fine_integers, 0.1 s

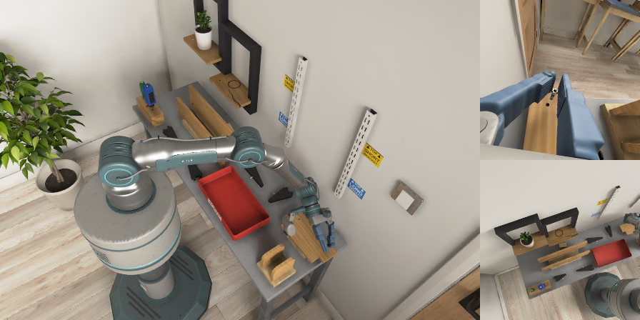R 408 -631 84, -43 -75 -49, -86 50 -1, 10. Base. Camera -306 -725 1373, 51 38 -77, 61 -79 2
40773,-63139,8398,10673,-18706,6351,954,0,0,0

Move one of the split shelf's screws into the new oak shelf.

40765,-63023,8481,10675,-18701,6355,798,-4,-2,-1
